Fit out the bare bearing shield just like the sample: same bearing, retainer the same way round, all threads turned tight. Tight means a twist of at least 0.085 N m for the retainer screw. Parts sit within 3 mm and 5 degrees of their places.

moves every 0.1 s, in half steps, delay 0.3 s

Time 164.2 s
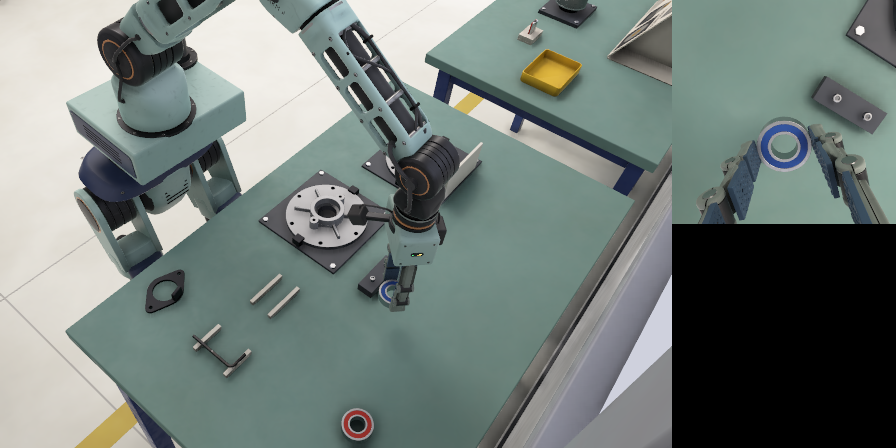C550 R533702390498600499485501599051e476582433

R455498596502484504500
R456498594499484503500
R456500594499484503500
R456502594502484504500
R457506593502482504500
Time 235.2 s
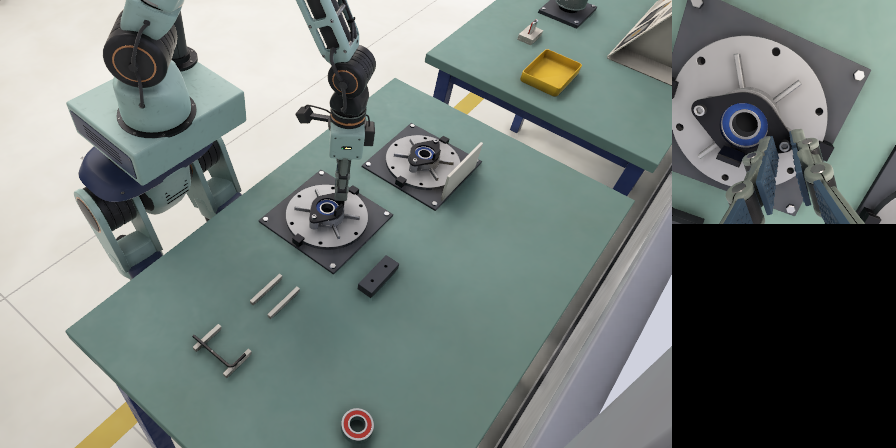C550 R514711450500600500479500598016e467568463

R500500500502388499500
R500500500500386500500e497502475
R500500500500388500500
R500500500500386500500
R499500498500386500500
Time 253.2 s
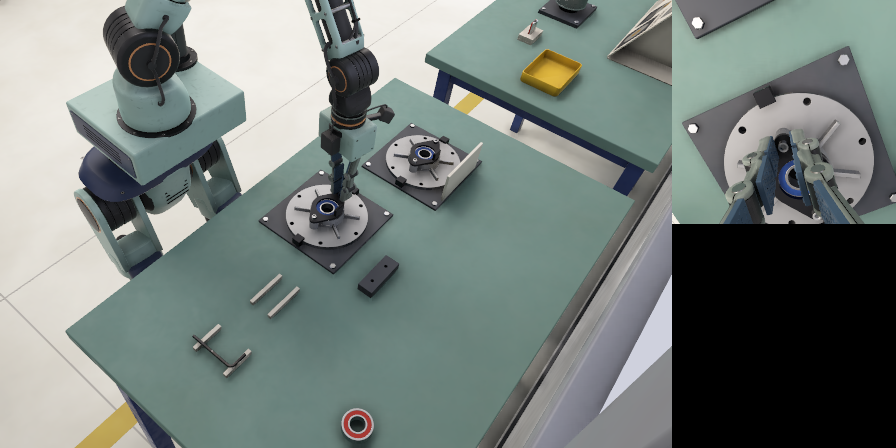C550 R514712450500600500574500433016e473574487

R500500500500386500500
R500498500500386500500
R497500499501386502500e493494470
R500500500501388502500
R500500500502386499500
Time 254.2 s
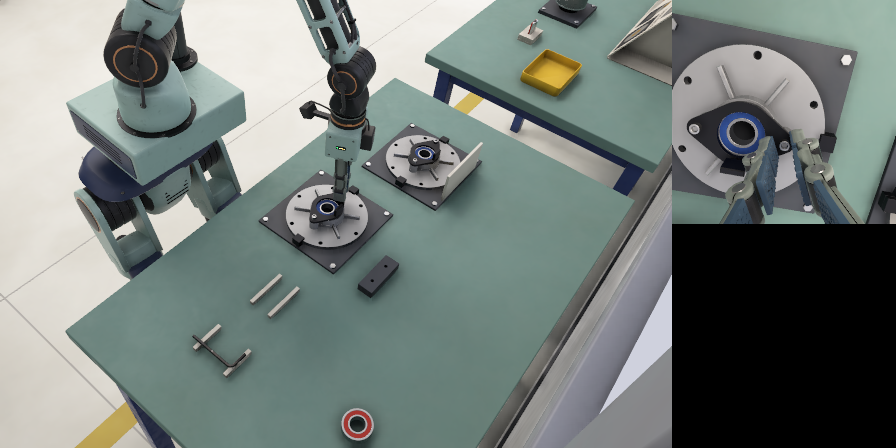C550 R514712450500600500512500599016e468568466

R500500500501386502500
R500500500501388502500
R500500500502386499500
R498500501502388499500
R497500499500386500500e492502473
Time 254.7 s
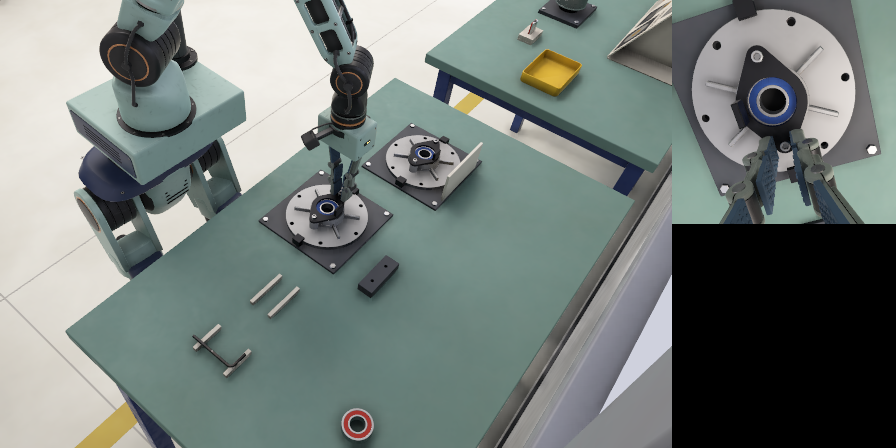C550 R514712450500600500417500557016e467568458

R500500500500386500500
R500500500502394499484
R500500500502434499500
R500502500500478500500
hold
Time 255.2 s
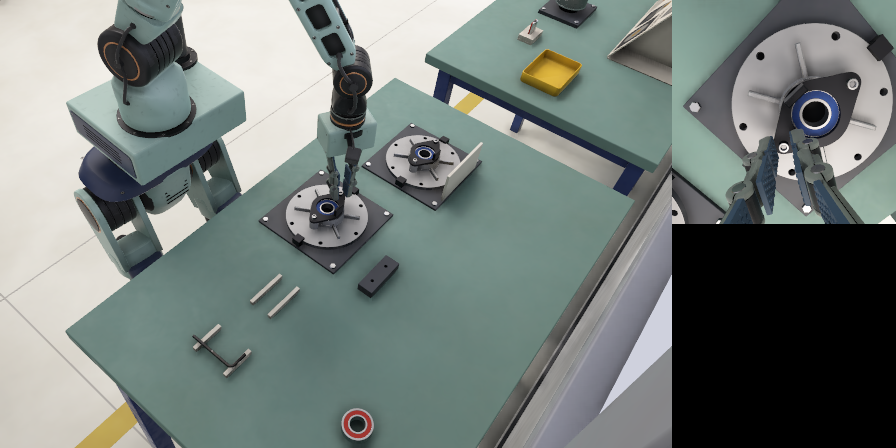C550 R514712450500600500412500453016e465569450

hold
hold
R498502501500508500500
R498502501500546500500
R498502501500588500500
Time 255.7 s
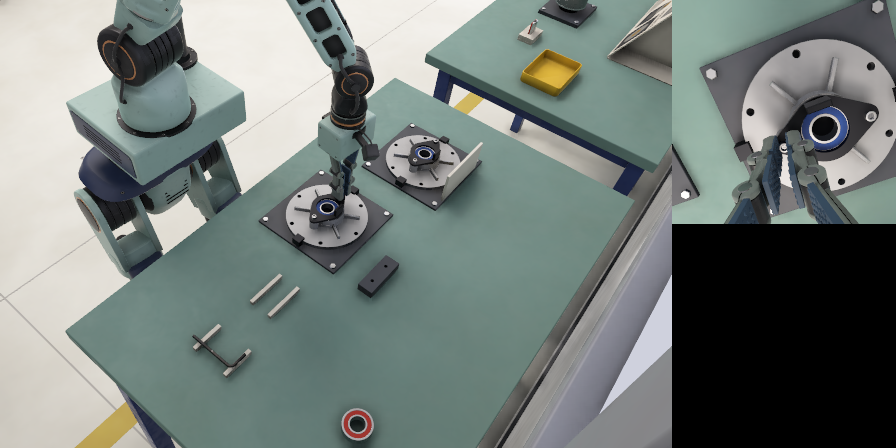C550 R514712450500600500429500429008e464569447

R500502500500606500500
R500502500500610500500e511498537
R501502502500610500500
R501502502501610502500
R501502502501610502500
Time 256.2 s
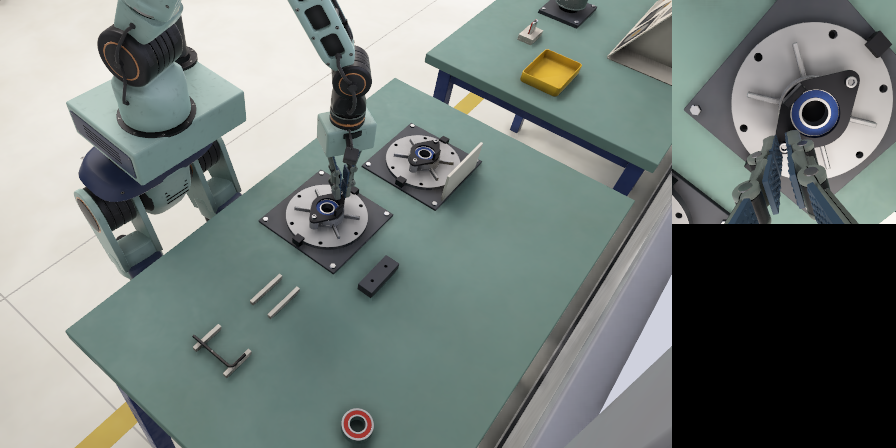C550 R514712450500600500401500486008e465568453

R503502501498610501500
R503502501498610501500
R503500501500608500500
R503500501499610498500
R504500500499610498500
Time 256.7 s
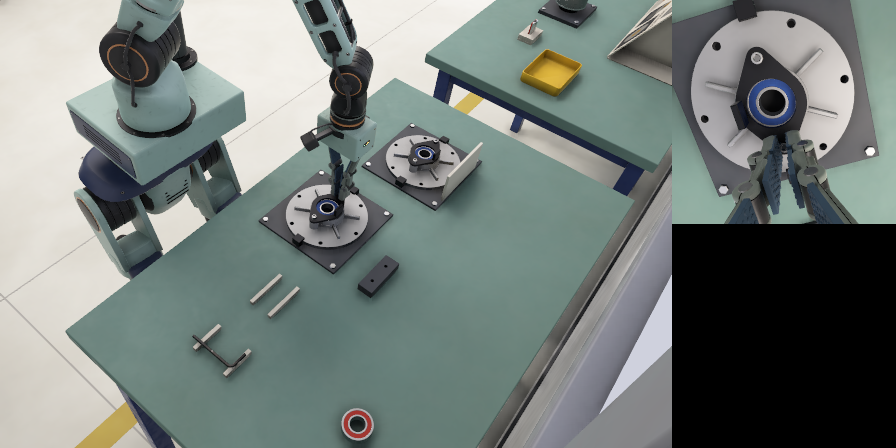C550 R513712450500600500431500572008e467568460

R504500500500610500500e508504536
R504500498500610500500
R504500498498608501500
R504500498497608499500
R504500498497608499500
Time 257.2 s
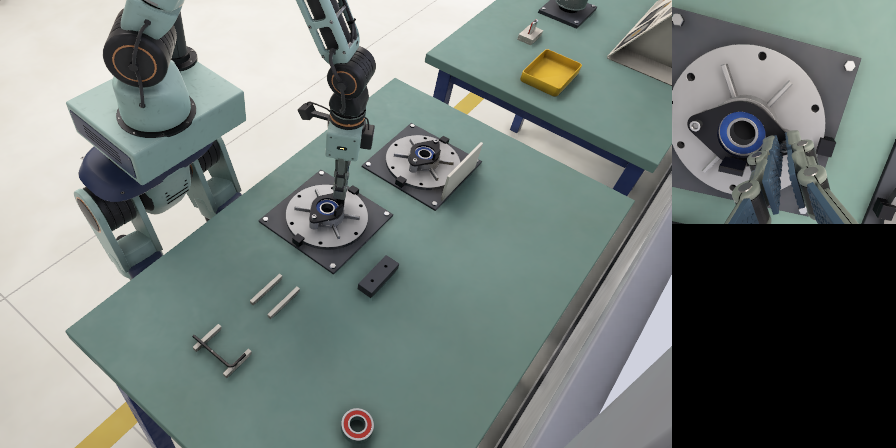C550 R513712450499600501537500593008e469569470

R504500498497610499500
R503500496498608501500
R503500496500608500500
R501500497497610499500e510514544
R501500497497608499500
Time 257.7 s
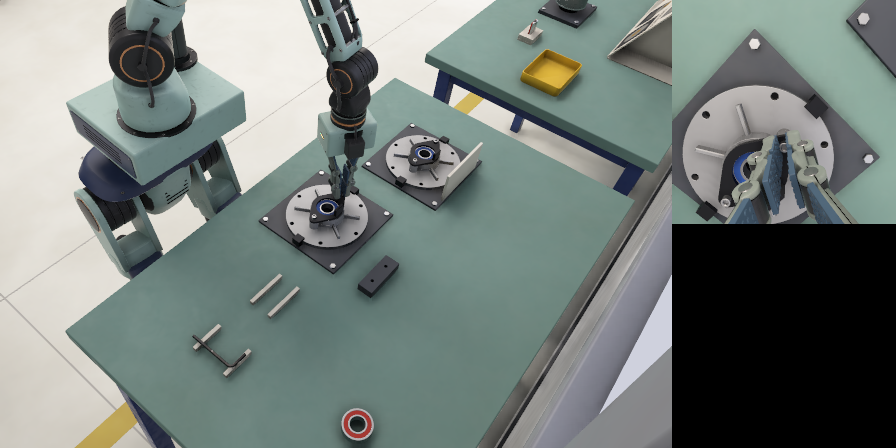C550 R514712451500600500597500526008e470570477

R501500497498610501500
R501500497498610501500
R501500497498608501500
R501500497498608501500
R502500499498608501500e511528552
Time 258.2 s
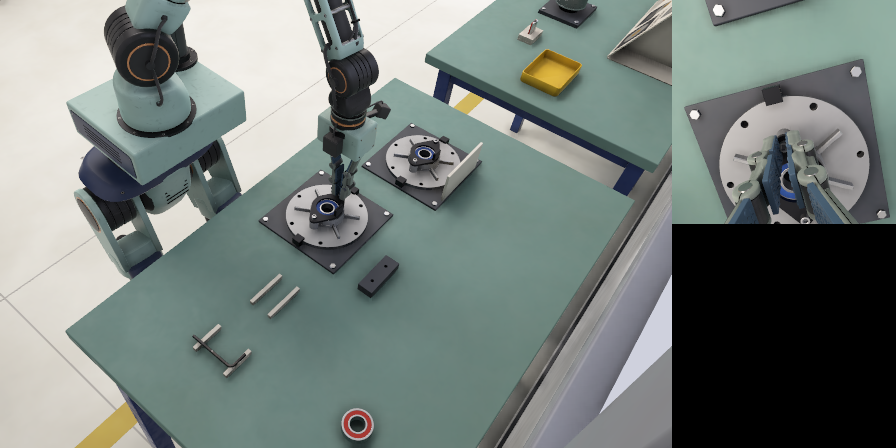C550 R514712450500600501564501423008e473575489

R500500500498602501500
R500500500498562501500
R500502500498520501500
hold
R500502500500500500500
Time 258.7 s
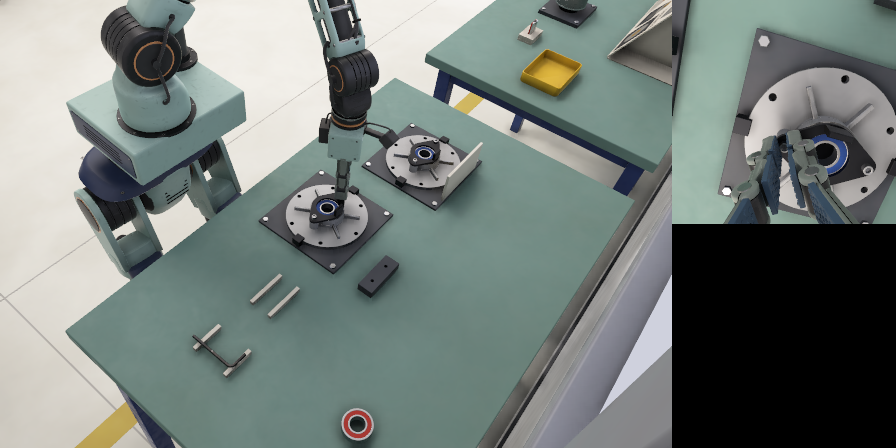C550 R514712450500600501473501404009e476581500

R500500500500500500510
R500500500500500500509
hold
hold
R498496501500496500540
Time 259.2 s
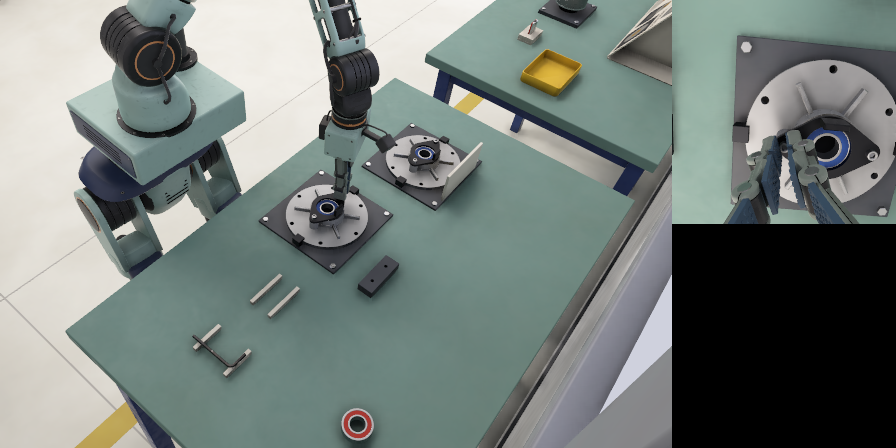C550 R514712450500600500469500405015e476581500

R498468501500480500540
R500438500500458500540
R500418500500432500540
R502412499500412500531
R502422499501416502500
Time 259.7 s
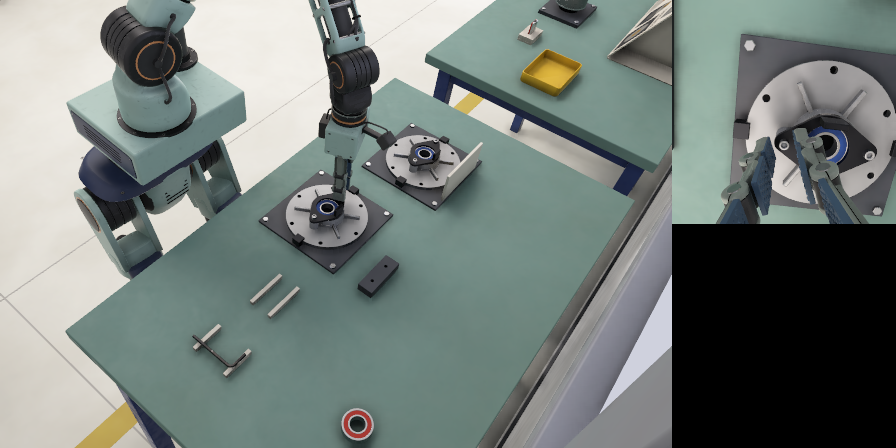C550 R514709450500600500475500403027e473579500

R502440499501434502500
R500468500500462500500
R500490500
hold
hold
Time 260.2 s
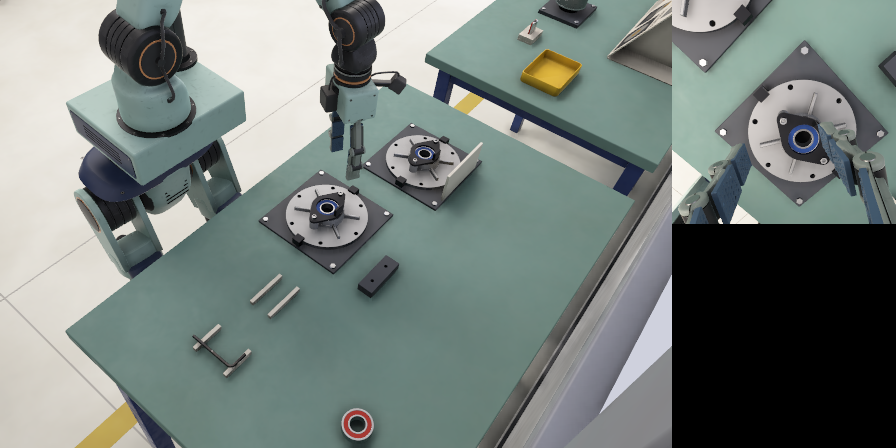C550 R514688450500600500542500409070e456566491

hold
hold
hold
hold
hold
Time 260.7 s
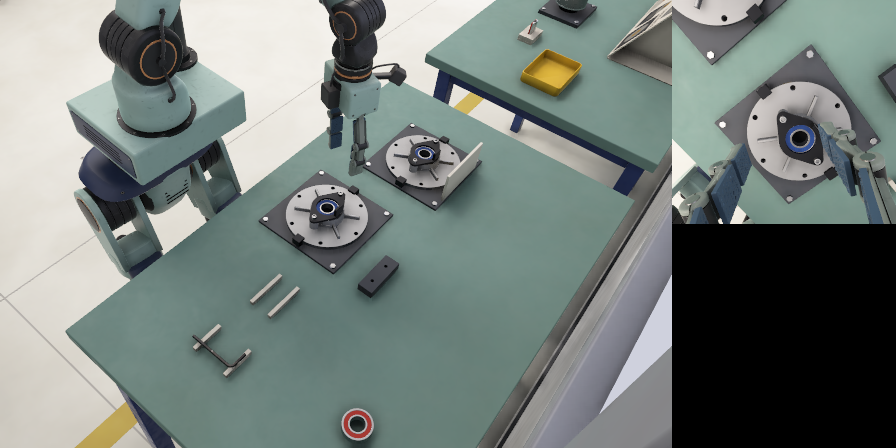C550 R514687450500600500547500412070e455565490

hold
hold
hold
hold
hold
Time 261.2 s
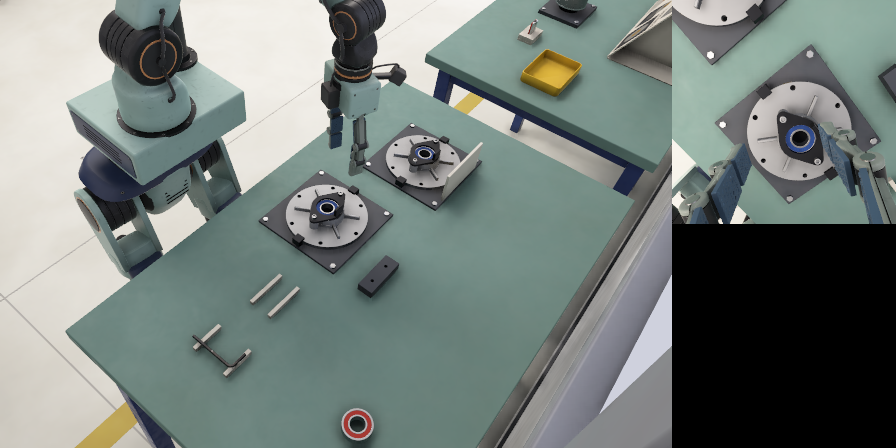C550 R514687450500600500546500411070e455565490

done
